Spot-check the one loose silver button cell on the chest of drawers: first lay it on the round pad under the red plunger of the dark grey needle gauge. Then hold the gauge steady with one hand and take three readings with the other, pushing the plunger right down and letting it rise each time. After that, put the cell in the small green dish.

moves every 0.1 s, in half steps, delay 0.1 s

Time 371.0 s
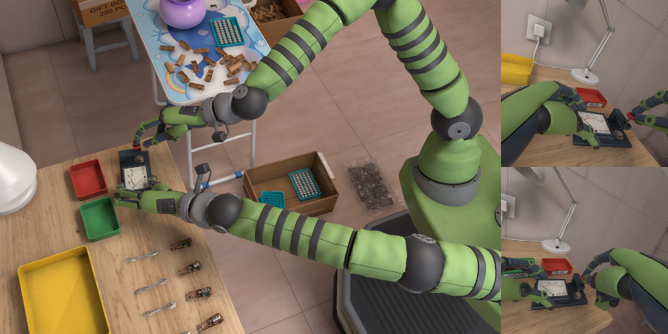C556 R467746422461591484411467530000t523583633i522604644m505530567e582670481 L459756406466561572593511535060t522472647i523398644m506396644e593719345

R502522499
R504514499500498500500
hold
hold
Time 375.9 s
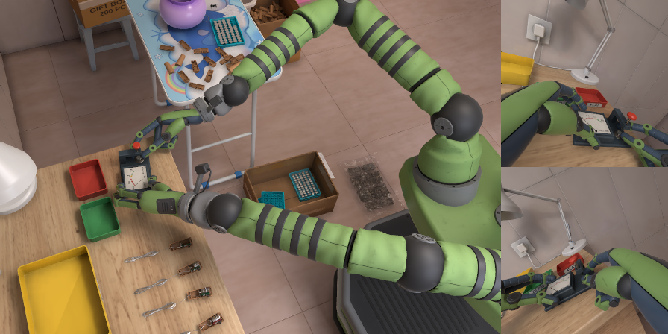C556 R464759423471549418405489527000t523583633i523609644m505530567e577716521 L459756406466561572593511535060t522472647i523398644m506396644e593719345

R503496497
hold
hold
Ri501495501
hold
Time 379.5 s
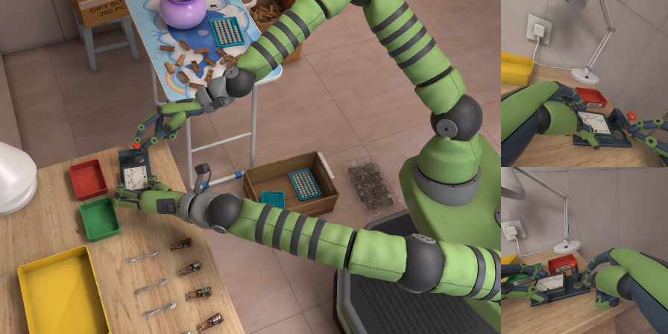C556 R464756429467574441406478525000t524583633i523596644m505530567e581686505 L459756406466561572593511535060t522472647i523398644m506396644e593719345

R504486505548506499500e505438423
R504486505548506499500e501454432
R506488504546506500500t500501499e498466442
R506490504547506502500t500501500e496476449
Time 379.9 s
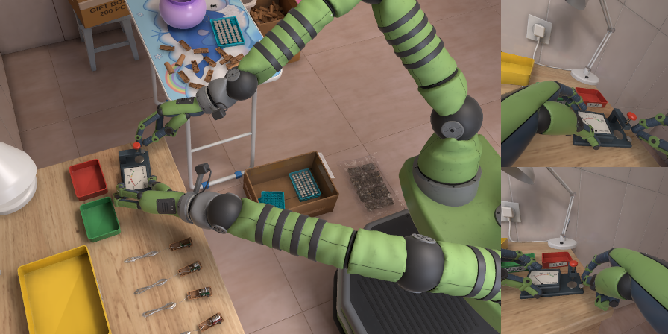C556 R465755431466587466407471521000t524584632i523596644m505530567e583674491 L459756406466561572593511535060t522472647i523398644m506396644e593719345

R507492502542504501500e493484458
R504492501536504501500
R504494501525502500500t500499501
Rt500498501
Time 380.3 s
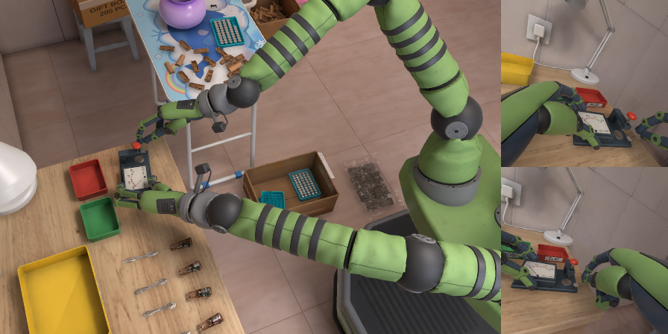C556 R465755433464592487407466517000t524585633i523596644m505530567e582671485 L459756406466561572593511535060t522472647i523398644m506396644e593719345

hold
hold
Rt500501500
hold
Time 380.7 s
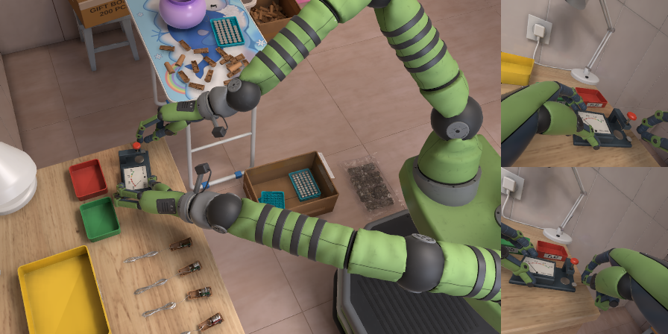C556 R465755433464593491407466515000t523583633i523596644m505530567e582671484 L459756406466561572593511535060t522472647i523398644m506396644e593719345

Rt500501500i499506499
R502496499t500499500
hold
Rt500498501i500503500
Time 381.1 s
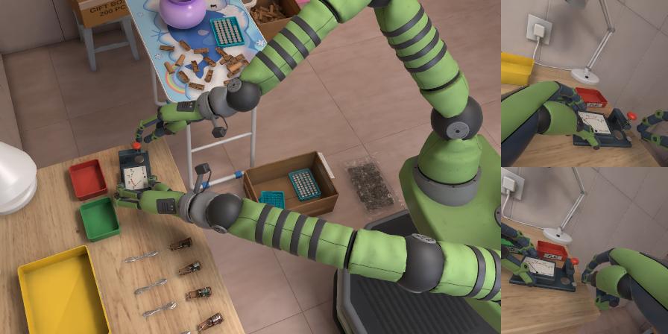C556 R465755433464593491407466515000t523583633i523600643m505530567e582671484 L459756406466561572593511535060t522472647i523398644m506396644e593719345

Rt500502499
hold
Rt500502499i500502500
hold
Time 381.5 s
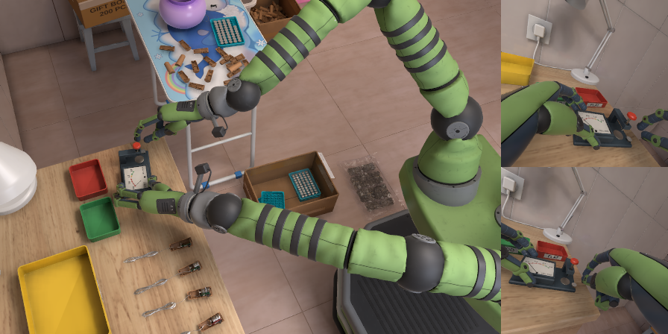C556 R465755433464593491407466515000t524584633i523603643m505530567e582671484 L459756406466561572593511535060t522472647i523398644m506396644e593719345

Rt500499501
Ri500501500
Rt500499501
Rt500499501
Ri500501500
Rt500497501
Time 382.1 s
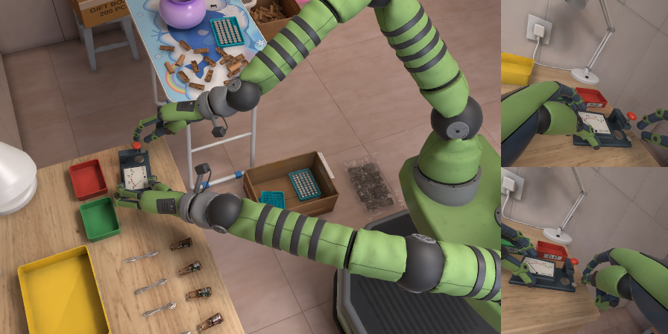C556 R465755433464593491407466515000t523583634i523605643m505530567e582671484 L459756406466561572593511535060t522472647i523398644m506396644e593719345

Rt500498501
R501502497500494500500t500501500i500501500
R501508497500486500500
R501514497500474500500
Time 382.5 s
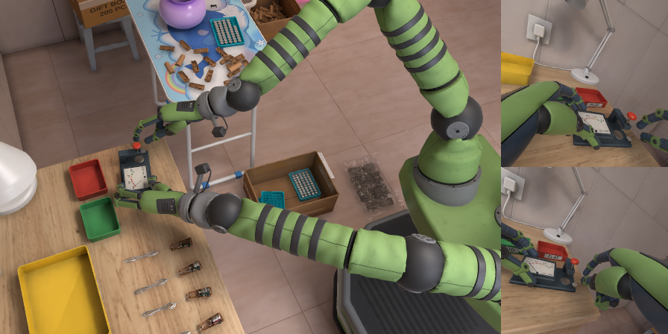C556 R465755433464593490407466514000t523581635i523606643m505530567e582671485 L459756406466561572593511535060t522472647i523398644m506396644e593719345

R502520499500466500500t500499500
R502524499500468500500t500501500
R502528499500478500500t500502499
R501524497
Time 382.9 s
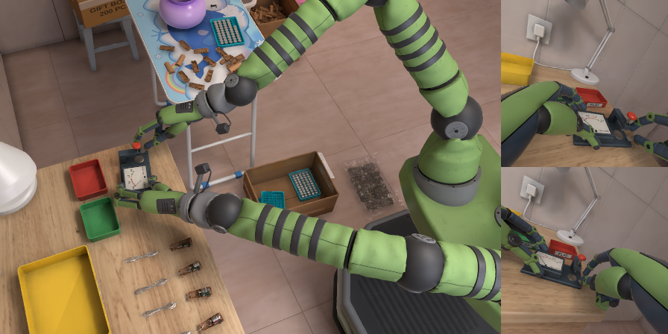C556 R465758433467593485406466499000t523583633i523607643m505530567e582672487 L459756406466561572593511535060t522472647i523398644m506396644e593719345

R503516497t500501500
Rt500499501
Rt500498501
Rt500497502
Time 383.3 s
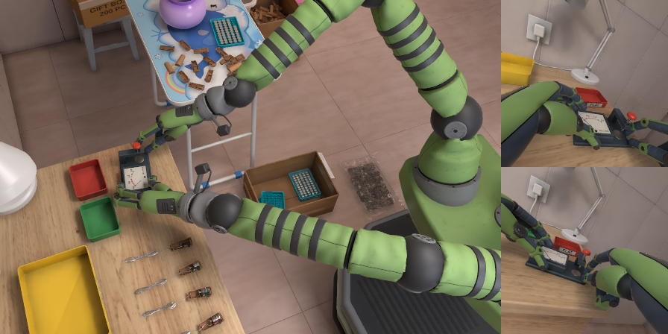C556 R465761433467593484406466496000t524584633i523607643m505530567e581675489 L459756406466561572593511535060t522472647i523398644m506396644e593719345

Rt500499501
Rt500501500i501494501
Ri502494501
Rt499499500i502494501
Rt499497502i502494501
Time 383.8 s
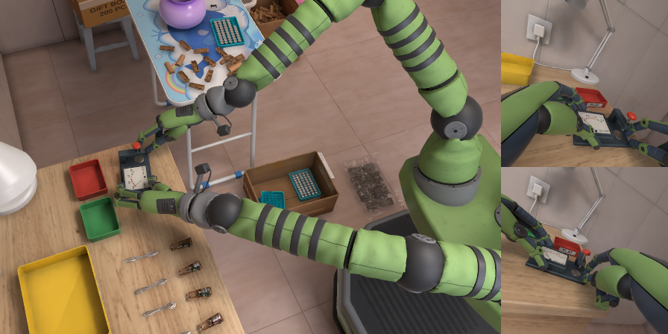C556 R465761433467593484406466496000t524583633i524603644m505530567e581675489 L459756406466561572593511535060t522472647i523398644m506396644e593719345

Rt499498501i502494501
Rt501503498i502494501
Rt501503498i501494501
Rt502506496
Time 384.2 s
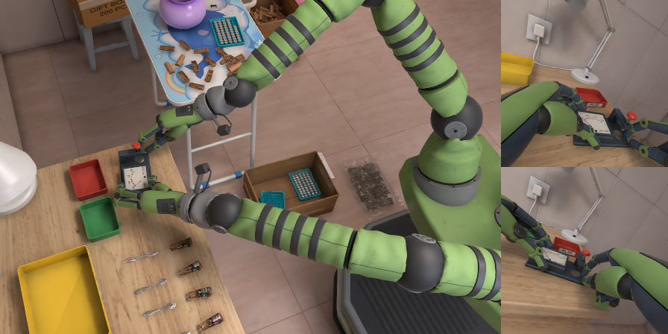C556 R465761433467593484406466496000t523582634i527600645m505530567e581674489 L459756406466561572593511535060t522472647i523398644m506396644e593719345

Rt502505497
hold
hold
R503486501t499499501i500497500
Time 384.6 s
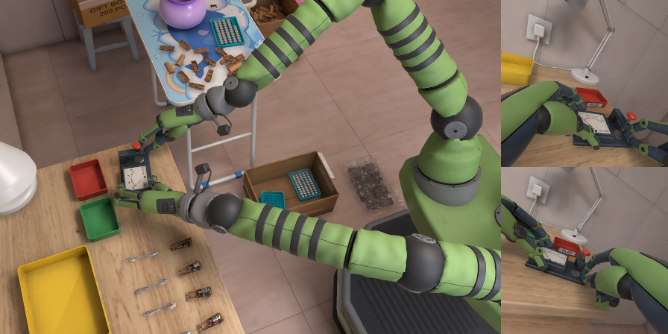C556 R465761433467593484406466496000t525585632i527600645m505530567e581675489 L459756406466561572593511535060t522472647i523398644m506396644e593719345

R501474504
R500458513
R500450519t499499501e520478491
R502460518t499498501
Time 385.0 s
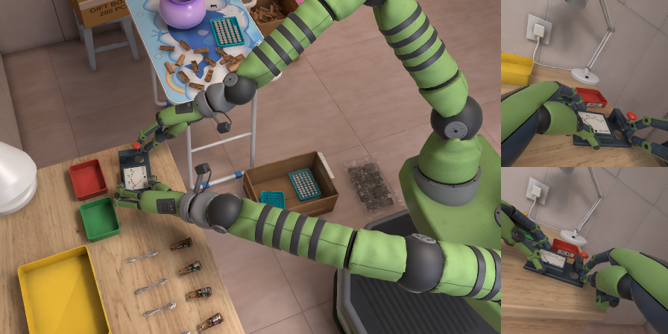C556 R465758434467593484406466496000t524583633i527599645m505530567e583672487 L459756406466561572593511535060t522472647i523398644m506396644e593719345

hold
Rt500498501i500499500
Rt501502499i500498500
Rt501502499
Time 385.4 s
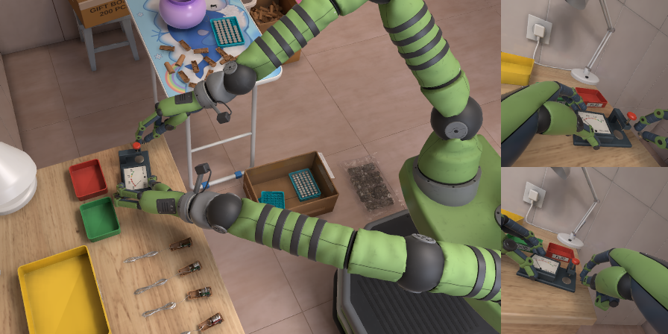C556 R465754436467593484406466496000t523581634i527598645m505530567e584670487 L459756406466561572593511535060t522472647i523398644m506396644e593719345

hold
Rt500502499 Lt499506500i500494499m500494499
Rt500501500i500498500 Li499494499
Lt499506500i499494498m499494499
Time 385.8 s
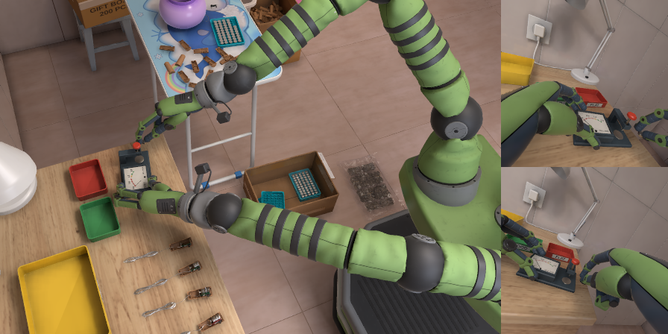C556 R465754436467593484406466496000t523582634i528597645m505530567e585670487 L459756406466561572593511535062t522473647i523397644m506395644e593719345

Rt500499500 Lt499506500i500496499m500495499
Rt500502499i499497500 Lt499507500m500497500
Rt500501500 Lt499507499
Lt499507500i501498500m500498501
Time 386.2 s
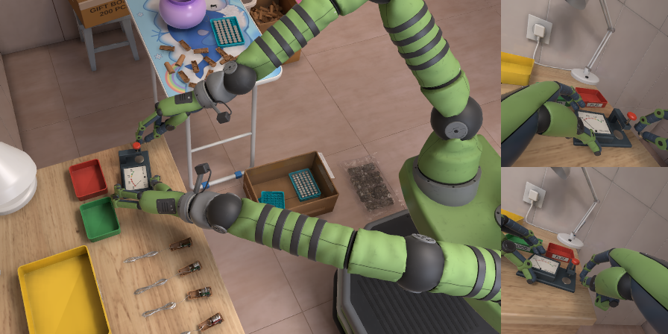C556 R465754436467593484406466496000t523581635i528597645m505530567e585670487 L459756406466561572593510535077t521481647i523390643m506388643e593719345

Lt499505500
Li500498500m500498501
Li500498500m500499500
Lt500499499
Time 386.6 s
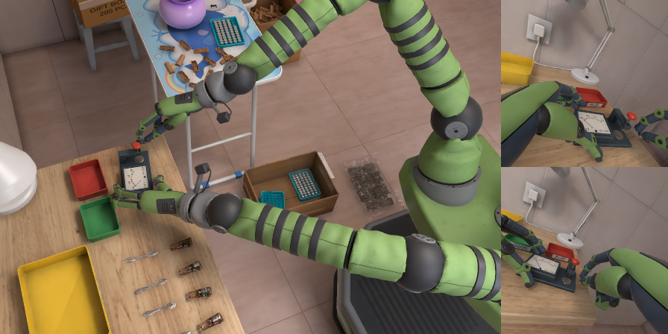C556 R465754436467593484406466496000t523581635i527596645m505530567e585670487 L459756406466561572593510535085t520487649i523388643m506386644e593719345

Lt500499501i500498500
Lt500499501i500499500
Lt500499501
R500492500 L503492497
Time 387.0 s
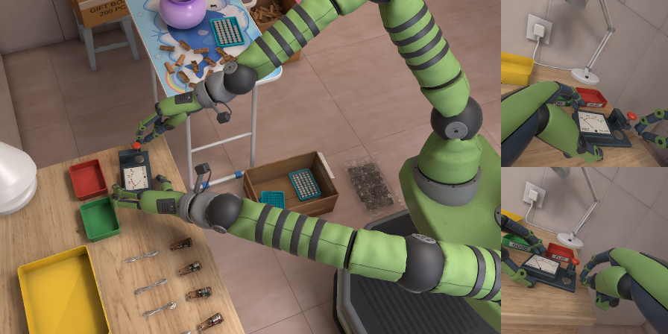C556 R465754436467593484406466496000t523581635i527596645m505530567e585670487 L459756406466561572593510535086t520486650i523386643m506385644e593719345

R496472508 L505472484t500499500
R485450513 L513446469t500499500
R464436512 L534426447
R439434501 L558420433e540392407
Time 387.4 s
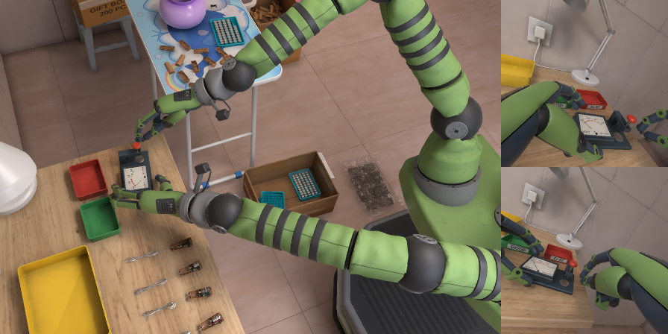C556 R464751437467593484406466496000t523581635i527596645m505530567e585669486 L459753405466561572593510535085t520485649i523386643m506385644e594717344

R418446480 L586428422e560366393
R410458455500498500500 L606438418e577360393
R423474424503490495500 L620446415t500499500e591364404
R444484396503480491500 L623450412e598376412
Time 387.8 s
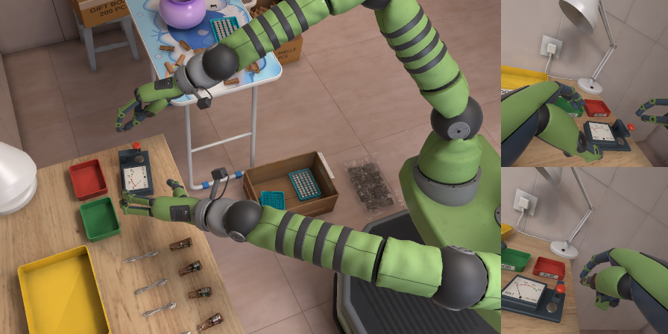C556 R453742435467593484406466496000t523581635i527596645m505530567e580672483 L470741394466561572593511535085t520485650i523386643m506385644e602698329

R468494374504472486500 L626452414
R483498361503468484500 L624450414
R493502353503466484500 L625450418
R495508354503466484500 L622450417
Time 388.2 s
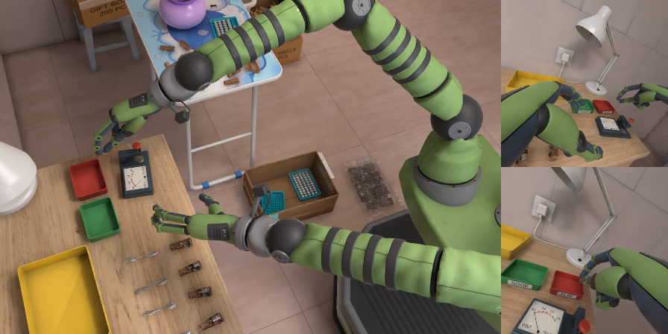C556 R445741414478596482405474482000t523581635i527596645m505530567e564687476 L491733379465561572593511536084t520485650i523386643m506385644e623674314

R498522368504470486500 L622450417
R500538389503476489500 L623448419
R501558424502484493500 L623450419
R502572455 L618450422
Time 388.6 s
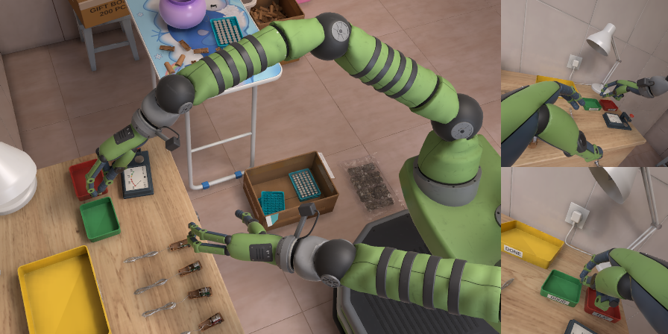C556 R445744395487597481407482467000t523581635i527596645m505530567e557696467 L507726367465561571593511536084t520484650i523386643m506385644e636667305

R502572480 L603458434
R502564493 L580466447
R502546499 L551478469
R503534501
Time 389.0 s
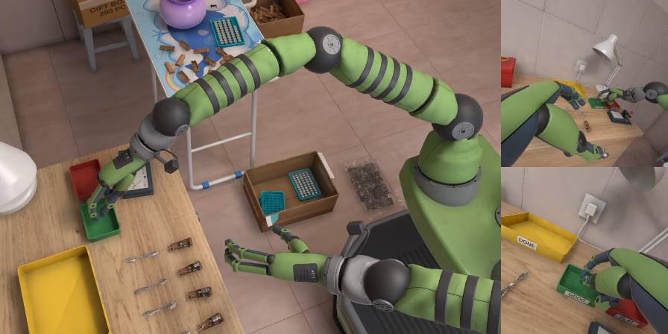C556 R446755390490598481408483464000t523581635i527596645m505530567e554702464 L524719356465561571593511536084t520484650i523386643m506385644e654663294

R501518502
hold
hold
Rt501503498
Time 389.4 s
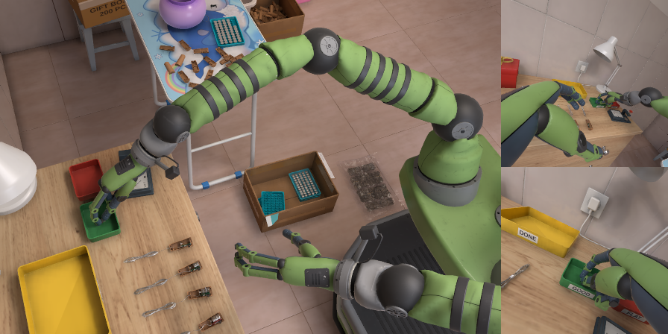C556 R445759390489598481408483464000t523581635i527596645m505530567e553703465 L527718354466561572593511535084t520484650i523386643m506385644e657663291

L502498499
hold
Rt501502499
Rt501500500i500503500
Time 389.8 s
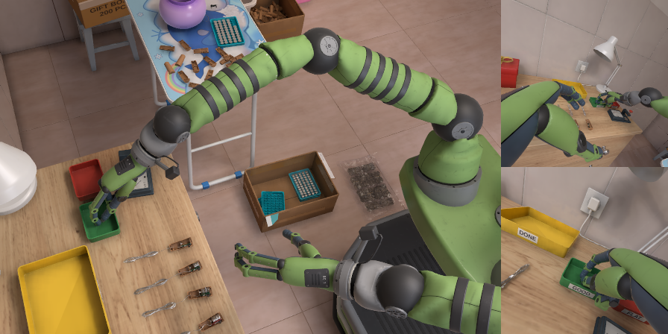C556 R445760390489598481408483464000t523581634i527597644m505530567e553703465 L527718354466561572593510535084t520484650i523386643m506385644e657663291

Ri499503500
Rt500503498i499503500
Rt500502499i499503500
Ri500503500
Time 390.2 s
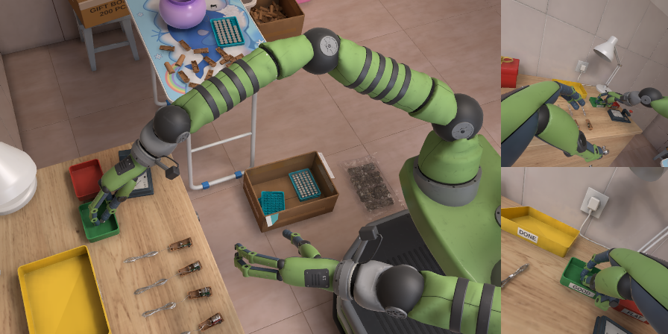C556 R445760390489598481408483464000t524582634i527600644m505530567e553703465 L527718354466561572593510535084t520484650i523386643m506385644e657663291

Rt500501499i501503500
Rt500501500i502502500
Ri502502500
Rt500501500i501501500
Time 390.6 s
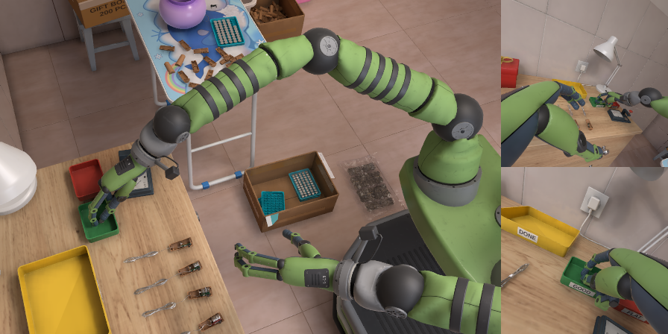C556 R445760390489598481408483464000t524584633i528603644m505530567e553703465 L527718354466561572593511535084t520484650i523386643m506385644e657663291

Ri500501500
Ri499501500
Rt500498501
Rt500498501i499501500
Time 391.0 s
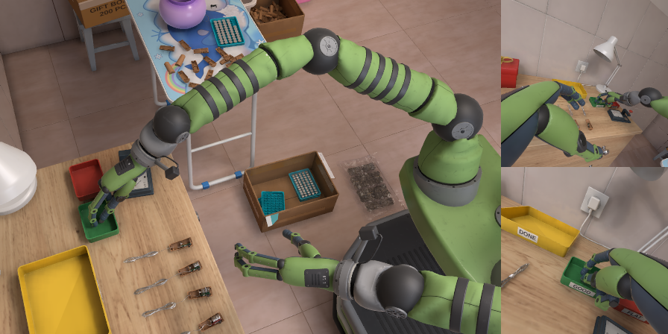C556 R445760390489598481408483464000t524585632i528604645m505530567e553703465 L527718354466561572593511535084t520484650i523386643m506385644e657663291

Rt500499501i499501499
Rt500501500i499501499
R504488499i499500500
R504472499i498500500
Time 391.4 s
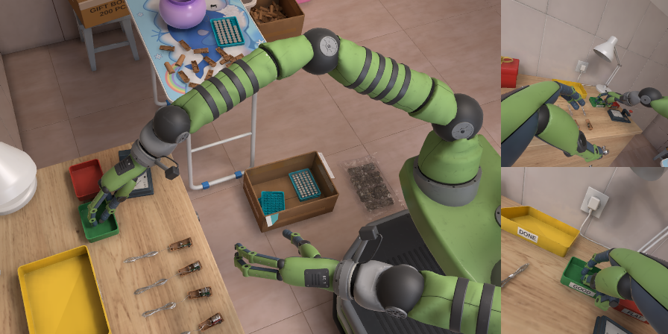C556 R445760390489598481408483464000t524583633i527605644m505530567e553703465 L527718354466561572593511535084t520484650i523386643m506385644e657663291

R502442499t499498501
R502410499t499498501
R504384505t500499500i499500500
R510370512t501502499i499500500
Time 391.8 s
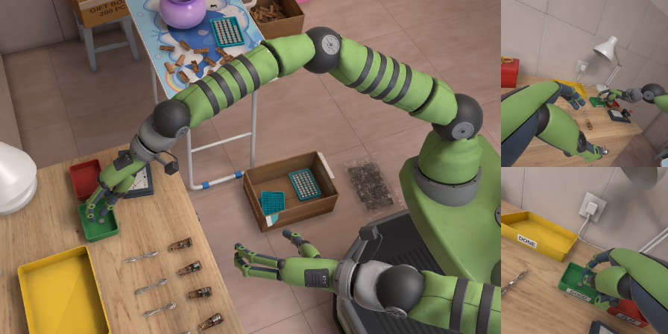C556 R445753390489598481408483464000t523583634i525605644m505530567e554701464 L527718354466561572593511535084t520484650i523386643m506385644e657663291

R523374533t500501500i499500500
R538390559i499500500
R552414584e550436572
R563438604t500498501e563434591
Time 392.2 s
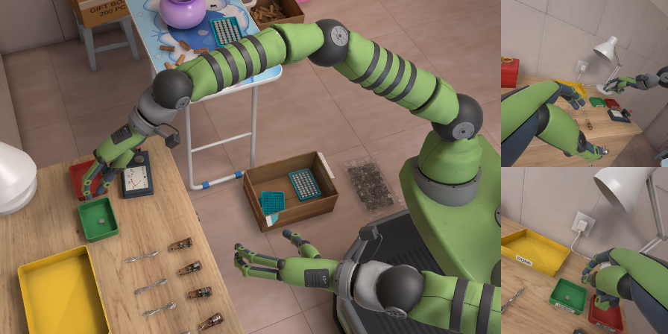C556 R448734394489598481408483464000t524584633i524605644m505530567e557695465 L527718354466561572593511535084t520484650i523386643m506385644e657663291

R569454610t500499500
R570464614t500501500
R565470603
R554476583t500501500
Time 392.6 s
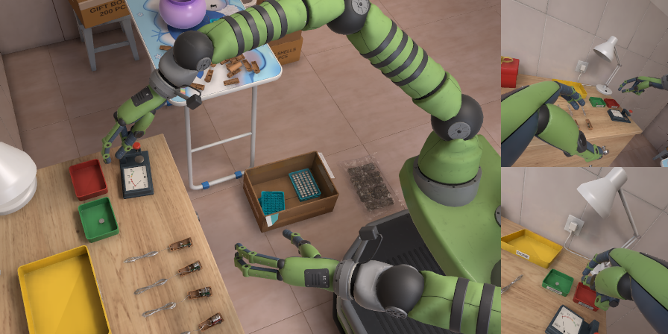C556 R457725410489598481408482464000t523583633i523605644m505530567e568684480 L527718354466561572593510535084t520484650i523386643m506385644e657664291

R539482557
R522490531t500499501
R511494513
hold
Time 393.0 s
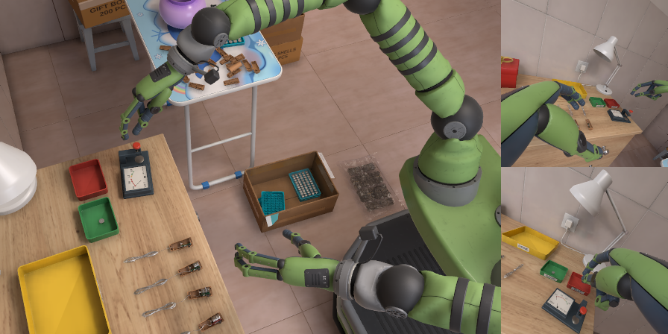C556 R464722421489598481408483464000t523584633i523605644m505530567e576679489 L527718354466561572593511535084t520484650i523386643m506385644e657664291

Rt500498501
Rt500501500
hold
hold
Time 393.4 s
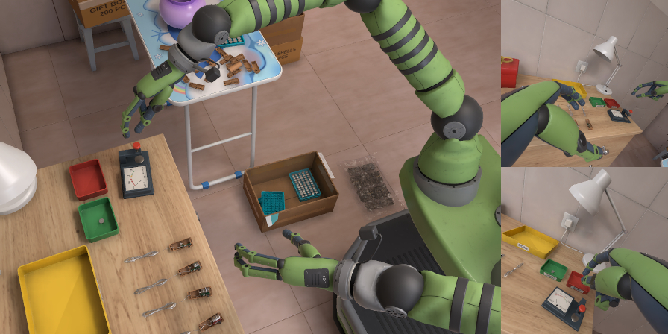C556 R464722422489598481408483464000t523582634i523605644m505530567e577679490 L527718354466561572593511535084t520484650i523386643m506385644e657664291

Rt500498501
Rt500501500
Rt500502499
Rt500502499
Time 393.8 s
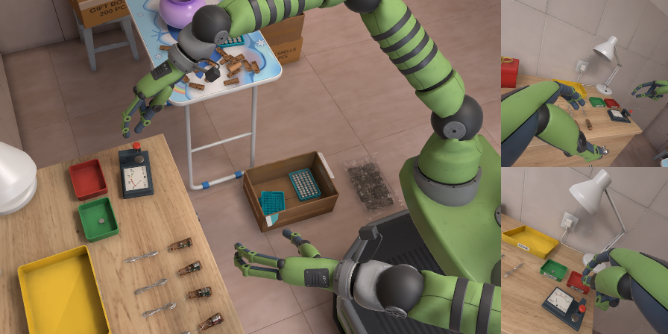C556 R464722422489598481408483464000t523582634i523605644m505530567e577679490 L527718354466561572593511535084t520484650i523386643m506385644e657664291

Rt500498501
Rt500498501
hold
Rt500501499
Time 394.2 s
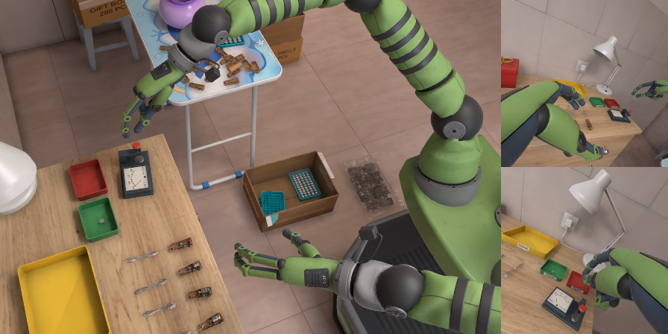C556 R464722422489598481408483464000t523583634i523605644m505530567e577679490 L527718354466561572593511535084t520484650i523386643m506385644e657664291

hold
hold
hold
